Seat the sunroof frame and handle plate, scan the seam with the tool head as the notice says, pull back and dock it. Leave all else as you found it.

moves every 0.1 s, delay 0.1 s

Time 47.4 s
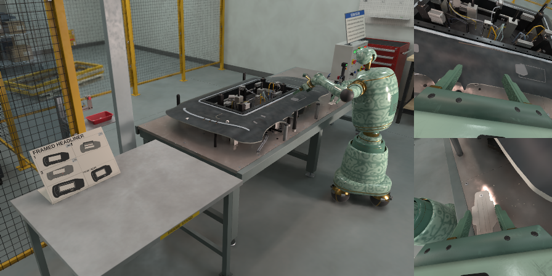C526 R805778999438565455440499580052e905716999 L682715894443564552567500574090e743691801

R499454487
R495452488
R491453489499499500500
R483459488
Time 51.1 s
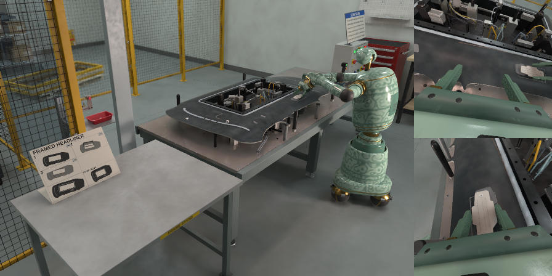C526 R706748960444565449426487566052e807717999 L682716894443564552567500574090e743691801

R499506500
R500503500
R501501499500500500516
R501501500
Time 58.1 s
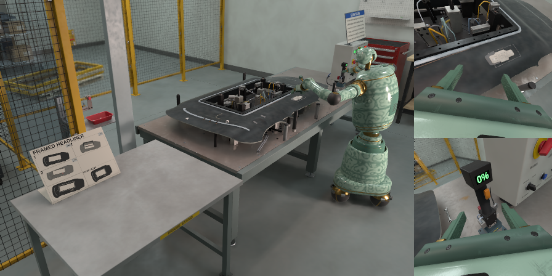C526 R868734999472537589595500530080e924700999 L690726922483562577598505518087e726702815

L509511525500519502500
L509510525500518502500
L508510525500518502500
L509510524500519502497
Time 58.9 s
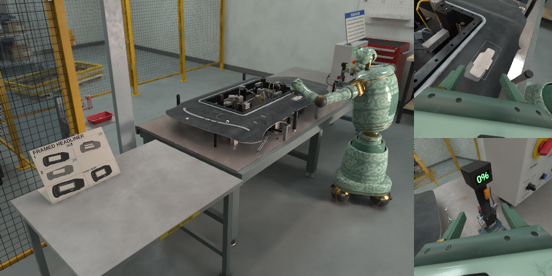C526 R868734999473537589595500530080e924700999 L698737945527562573590510458081e713715840

L508509520500516502500
L506508517500514502500
L504505512500510501500
L503503507500506501500
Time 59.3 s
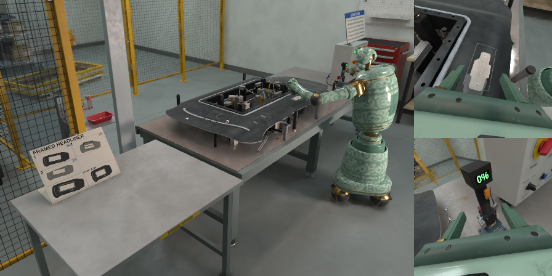C526 R868734999473537589596500530080e924700999 L701741955543563564576513437081e710718855

hold
hold
L500500500
hold
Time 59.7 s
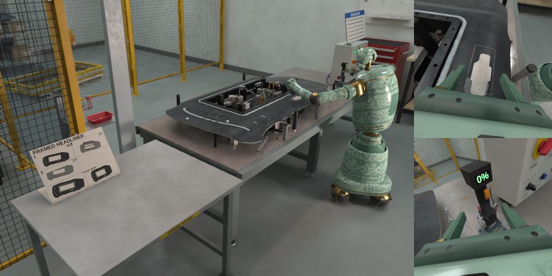C526 R868734999472537589595500530080e924700999 L702742957546564562573513433081e710718859

L501500500
L502501501
L503504503500500500489
L505507506
L507509508500500500487
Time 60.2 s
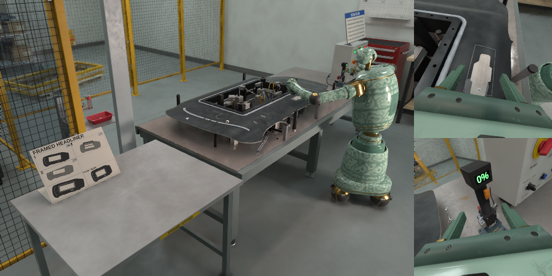C526 R868734999472537589595500530080e924700999 L702743957546564562573513433081e710718859

L507510507
L505511506
L503509504
L501507502500499500500
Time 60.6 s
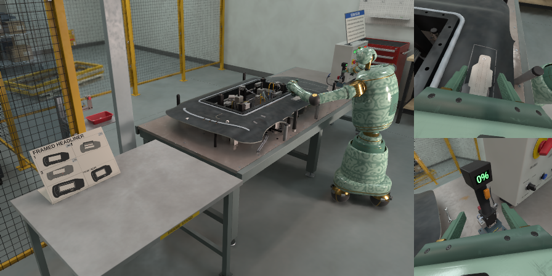C526 R868734999472537589595500530080e924700999 L705747960546564562573513433068e710721861

L500504500
L500502499
hold
hold
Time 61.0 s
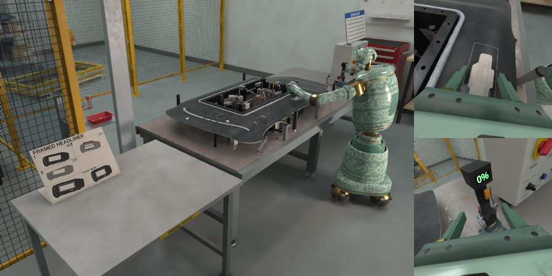C526 R868734999472537589595500530080e924700999 L705750961545564562573513433068e710722862

L500499500500500500460
L500499500500500500460
L500499500500500500460
L500500499500500500490
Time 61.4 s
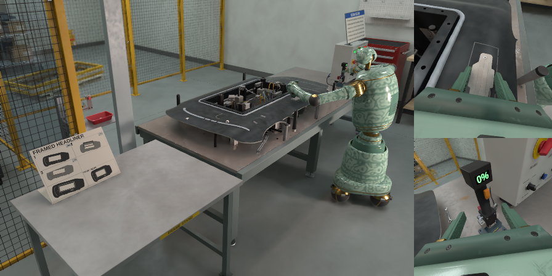C526 R868734999472537589595500530080e924700999 L705750961545564562573513433052e710722862

L501500499500500500490
L501499499500500500490
L500499500
hold
hold
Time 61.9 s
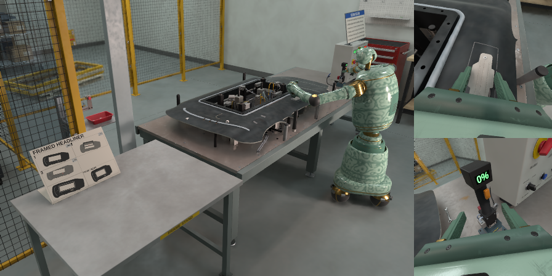C526 R868734999472537589595500530080e924700999 L705750961545564562573513433052e710722862

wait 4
L501499499
hold
hold
hold
L500498500
L501497500
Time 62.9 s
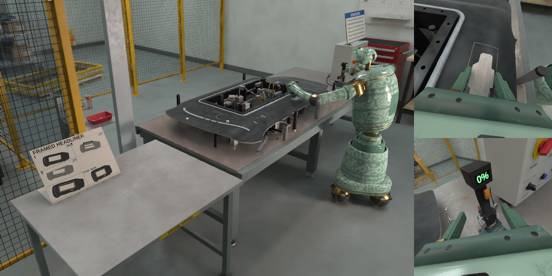C526 R868734999472537589595500530080e924700999 L705750961545564562573513433052e710722862

L503495501
L505495503
L506497505
L507499507
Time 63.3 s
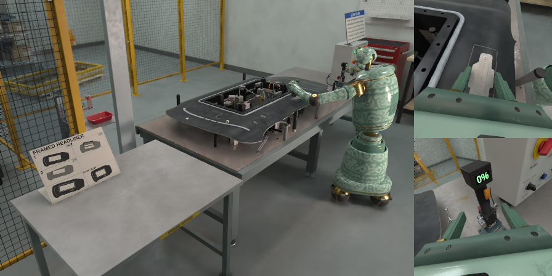C526 R868734999472537589595500530080e924700999 L706748962545564562573513433052e710721862

L505501506
L503503504
L502503501
L501502500
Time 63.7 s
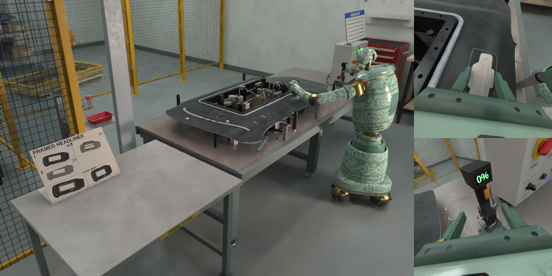C526 R868734999472537589595500530080e924700999 L708749964545564562573513433052e710722864

L500501499
hold
hold
hold
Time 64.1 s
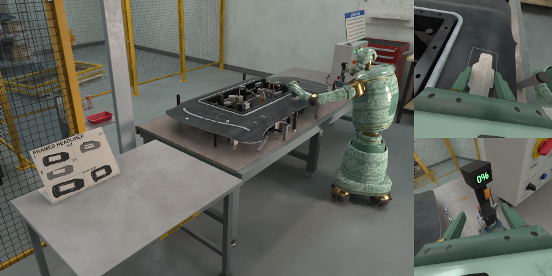C526 R868734999472537589595500530080e924700999 L708750964545564562573513433052e711722864

L500500500500500500516
hold
hold
hold
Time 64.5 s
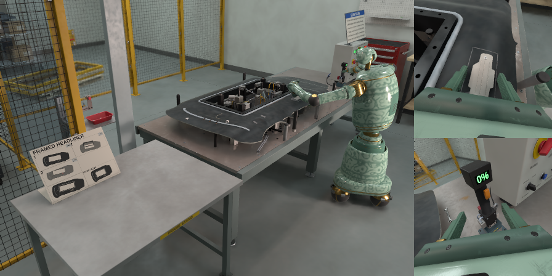C526 R868734999472537589595500530080e924700999 L708750965545564562573513433068e711722864

L500497499
L500494498
L499489496501499500500
L498483492501498500500e497490491
L497481487500495499503
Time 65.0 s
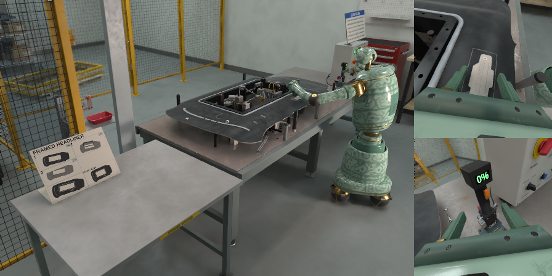C526 R868734999472537589595500530080e924700999 L708748964545564562573513433068e710721863

L495480483500491499500
L492482479500487499503
L490486475500483498500
L490488473500482498500
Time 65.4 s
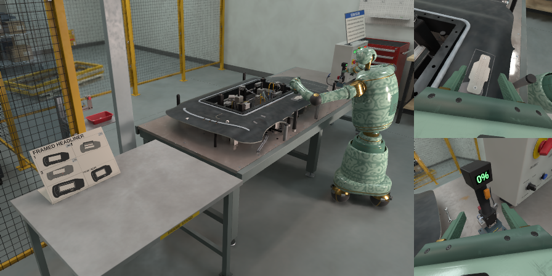C526 R868734999472537589595500530080e924700999 L706739957537563568582512444072e710717853

L490488473500482498500
L490489473500481498504
L490489473500481498500
L489489472500482498500
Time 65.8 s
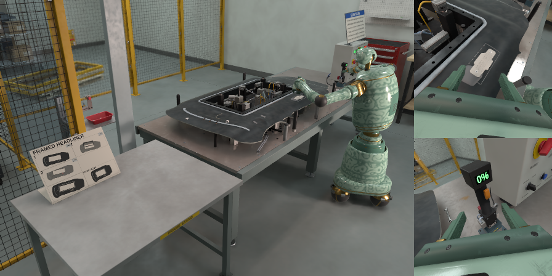C526 R868734999472537589595500530080e924700999 L701734945518562576595510470076e714714836

L489489472500482498500
L489489472500481498504
L490489472500481498500
L490488471500482498500
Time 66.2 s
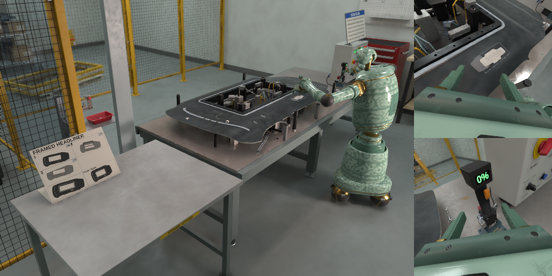C526 R868734999472537589595500530080e924700999 L696730933497562579600507498080e721707822

L489488471500482498500
L489489471500481498504
L489490471500481498500
L489489470499481498500
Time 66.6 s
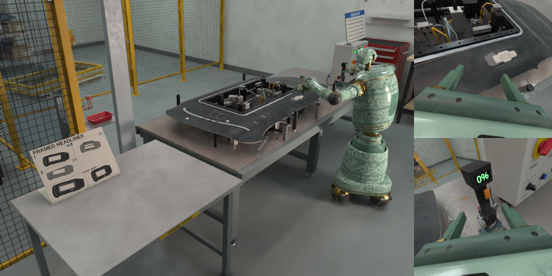C526 R868734999472537589595500530080e924700999 L691725920477562575596504526084e729700811

L489489470499481498500
L490489470500481499504
L490489469500481499500
L490490471500483498500e514494491
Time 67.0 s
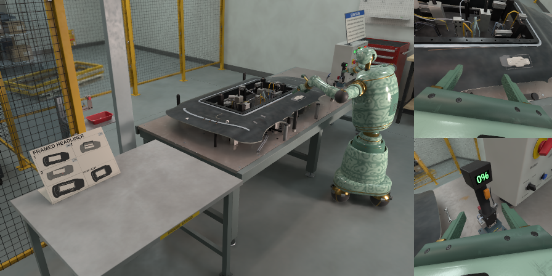C526 R868734999472537589595500530080e924700999 L686720907458563566585502553088e737694804

L491491475500485498500
L494493480499488499500
L496495487499492499500
L498497492500495500503
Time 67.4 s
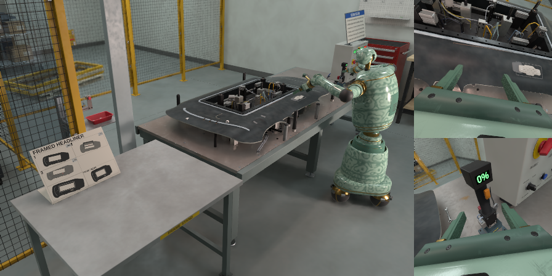C526 R868734999472537589595500530080e924700999 L683716896445564554571500571088e743691801

hold
hold
L500500500
hold
hold
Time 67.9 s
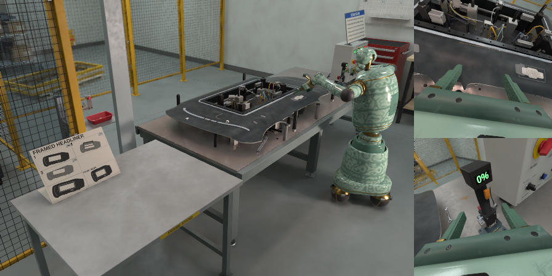C526 R868734999472537589595500530080e924700999 L682715894443564552567500574091e744690800

hold
R499502505
R498505511
R496509517
R494511522500500500489
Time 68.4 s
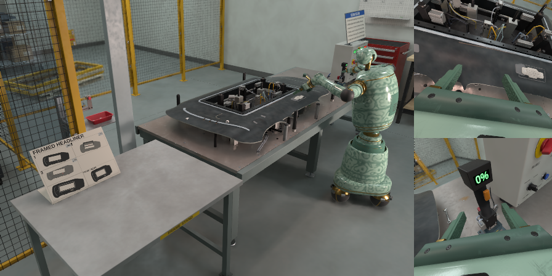C526 R867736999472537589595500530080e922701999 L682715894443564552567500574091e744690800

R493512526
R493511527500501500490
R494508523
R495506517
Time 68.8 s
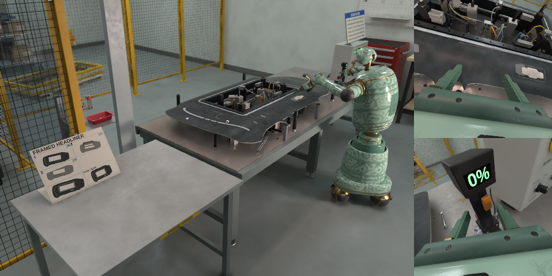C526 R864742999473538589596500529060e913704999 L682715894443564552567500574091e744690800

R496503512
R498501508
hold
R500500500
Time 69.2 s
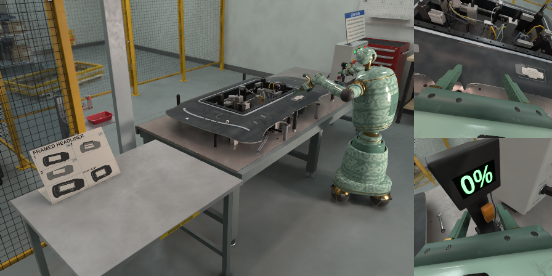C526 R863743999473538589596500529060e907707999 L682715894443564552567500574091e744690800

hold
R500499500500500500460
R500499500500500500460
R501499500501500500460
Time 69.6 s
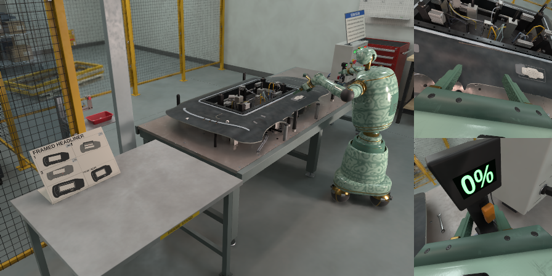C526 R863743999473537589596500529031e906707999 L682715894443564552567500574091e744690800

R500500500500500500490
R500500500500500500490
R500500499500500500490
hold
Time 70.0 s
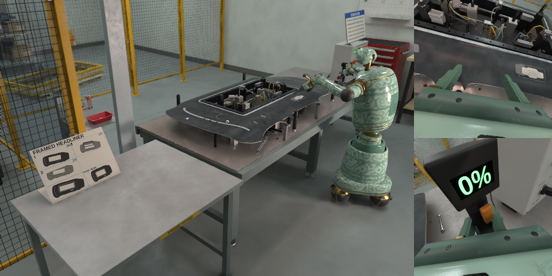C526 R863743999473537589596500529030e906707999 L682715894443564552567500574091e744690800

hold
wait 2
R500497500
R500492500
R500483499
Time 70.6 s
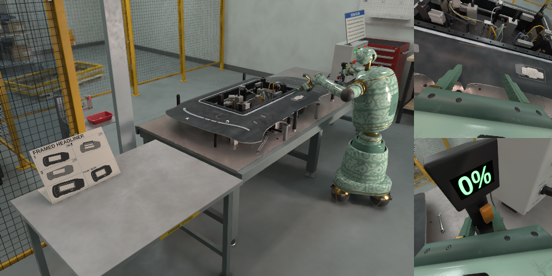C526 R863743999473538589596500529030e906707999 L682715894443564552567500574091e744690800

R500473499
R501466498
R501461497
R501457497 L500500499
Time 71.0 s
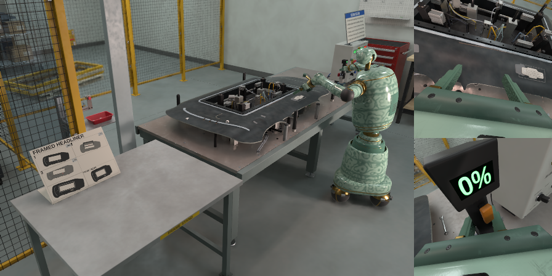C526 R862735999473538588596500529030e908705999 L682715894443564552567500574091e744690800

R500454496502500501500
R498449494
R498446492
R497444491
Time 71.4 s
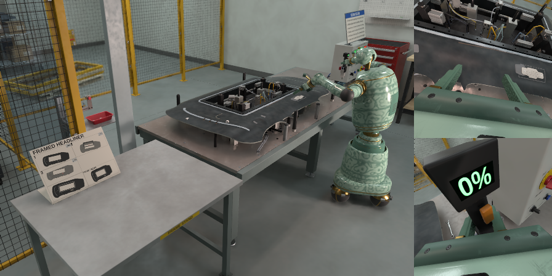C526 R862718999473538589596500529030e909702999 L682715894443564552567500574091e744690800

R496445489
R490452485501499501500
R482462479501497501500
R472475472502495501500
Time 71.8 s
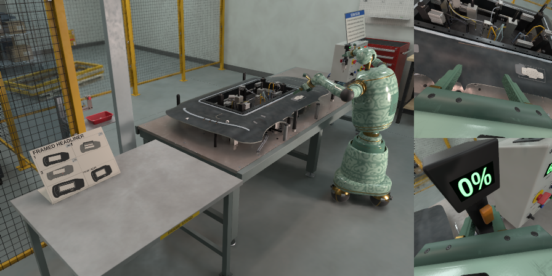C526 R860697999472538588595500530030e909699999 L682715894443564552567500574091e744690800

R466485467502494501500
R462492463501494500500
R460494461500493500500
R459495461501493501500
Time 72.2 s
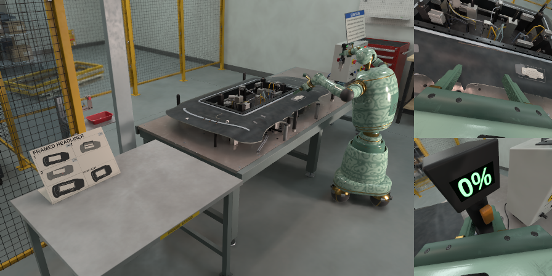C526 R844691999464537586592500538030e911699999 L682715894443564552567500574091e744690800

R459495461501493501500e498497502
R459496460500493500500e496496504
R459495460501492500500e493497505
R459495460501492500500e490498507
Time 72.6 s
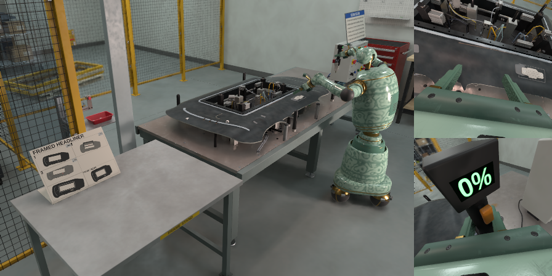C526 R827690999456537581588500548030e910698999 L682715894443564552567500574091e744690800

R459495461501493500500e487496508
R459494460501493501500e483495509
R459494459501493501500e482495509
R460496460500493500500e479494510
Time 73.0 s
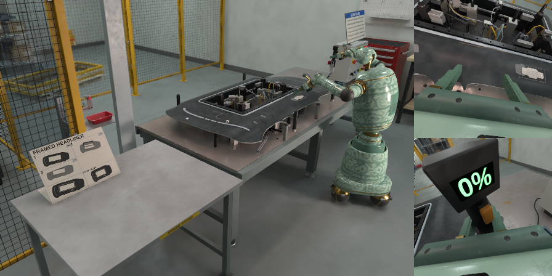C526 R809690999447537576582500557030e904697999 L682715894443564552567500574091e744690800

R460496461500493500500e477493510
R461496460501493500500
R461495460501493500500
R461495460500493501500
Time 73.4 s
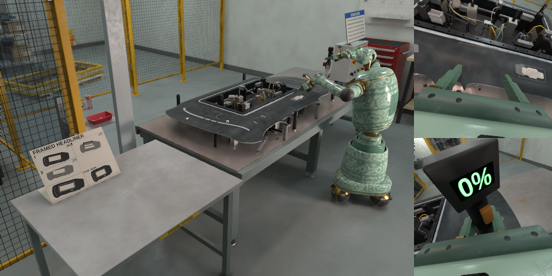C526 R793690999440537571577500564030e894694999 L682715894443564552567500574091e744690800

R461496460500493501500
R462496460501493500500
R462496459501492500500e464488503
R462496459500492500500
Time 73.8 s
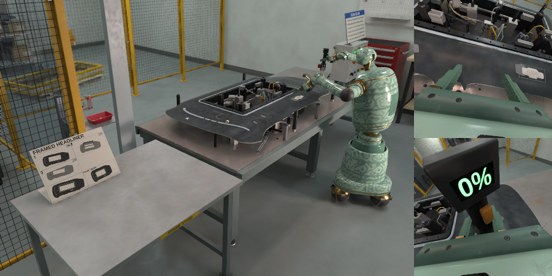C526 R776689999433536565570500572030e879691999 L682715894443564552567500574091e744690800

R463496459500492500500
R464497459501491500500
R464498459501491500500
R464497458500492500500
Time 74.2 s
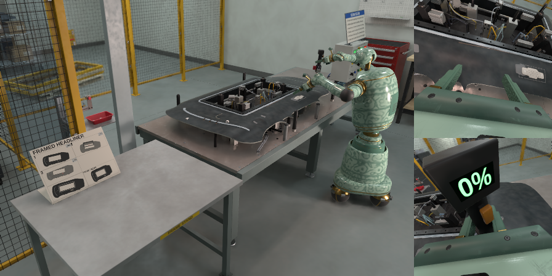C526 R756689999425536555559500581030e862687999 L682715894443564552567500574091e744690800

R464497458500492500500e462492491
R464497458500491500500e465487488
R465497459500491500500e466487486
R465497459501492500500e467486484
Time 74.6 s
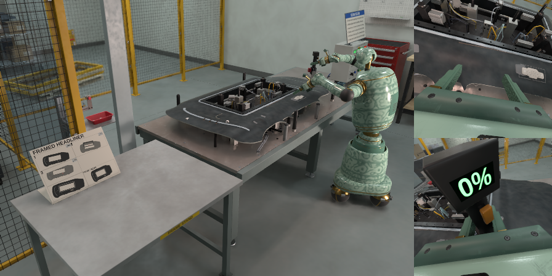C526 R739690999418537545548500588030e845684999 L682715894443564552567500574091e744690800

R465497459501492501500e467486481
R465496459501491500500e468489480
R466496459500491500500e468489477
R465497459500492500500e469490475
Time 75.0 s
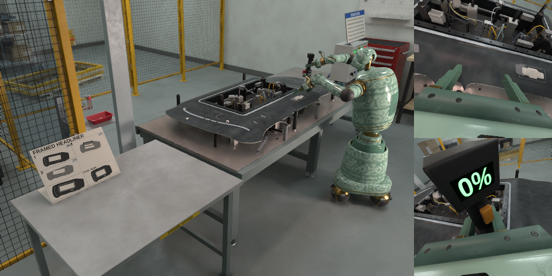C526 R722690994413537534536500593030e830679999 L682716894443564552567500574091e744690800

R465496459501492501500e469495474
R466496459501491500500e468502473
R466496460500491500500e470504472
R466496460500492501500e471504469
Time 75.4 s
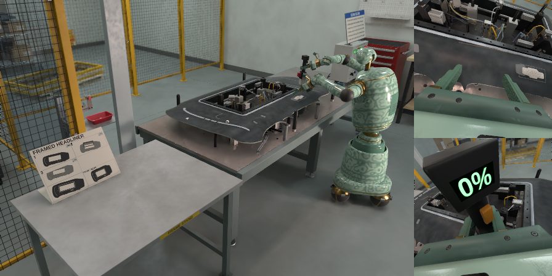C526 R706690977410537523524500597030e815678999 L682716894443564552567500574091e744690800

R467496461500492501500e472505467
R470496464500492500500
R475496470500494500500
R484496480501496501500
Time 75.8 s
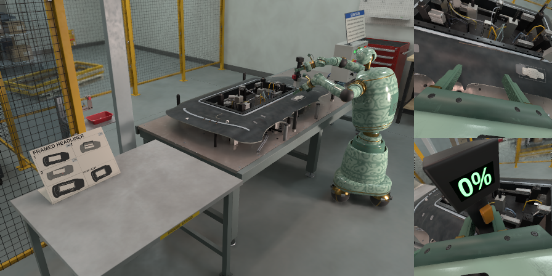C526 R692690962408537513514500599030e803681993 L682716894443564552567500574091e744690800

R492496488501497501500
R498496496
hold
hold
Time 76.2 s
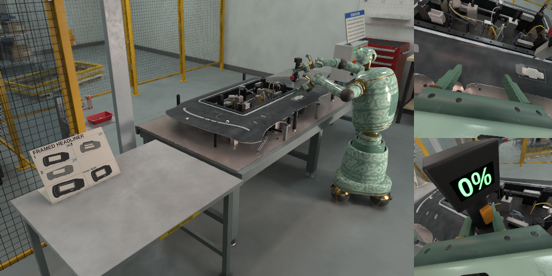C526 R687691955407536509509499600030e799682987 L682716894443564552567500574091e744690800

hold
R502496500
hold
R502495499
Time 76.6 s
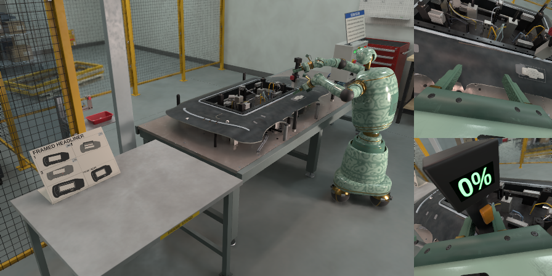C526 R686691956407536509510499600030e799682987 L682716894443564552567500574091e744690800

hold
hold
R503496500
hold
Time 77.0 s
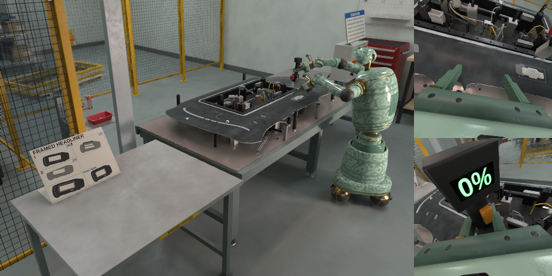C526 R686690955407536509510499600030e799682987 L682716894443564552567500574091e744690800

hold
B500501500
B500504500
B501510500
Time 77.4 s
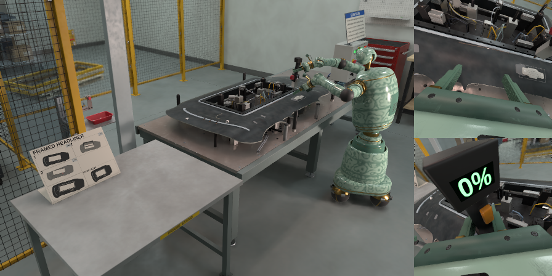C526 R687690955407536509510500600030e799682987 L682715894443564552567500574091e744690800

B502515500
B503520500
R501497499 B503525500
B503530500
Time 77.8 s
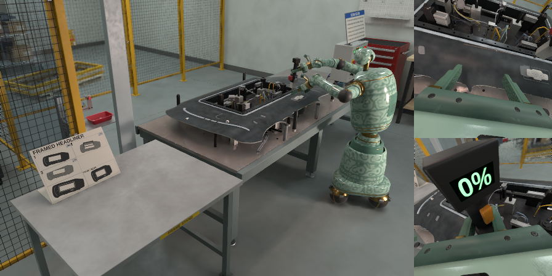C526 R682690951407536509510500600030e794682983 L677716890443564552567500574091e739690796

B504534501
B505538501
B505543500
B505546500
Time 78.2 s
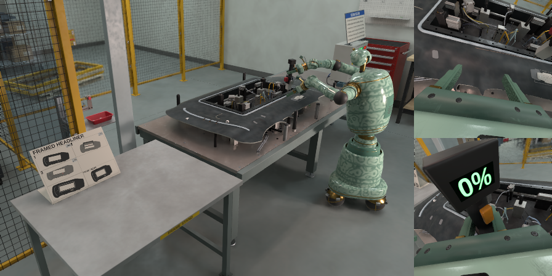C526 R669690940407536509509500600030e783682973 L664715878443564552567500574091e728690786

B506550501
B507553501
B507555500
B507556500
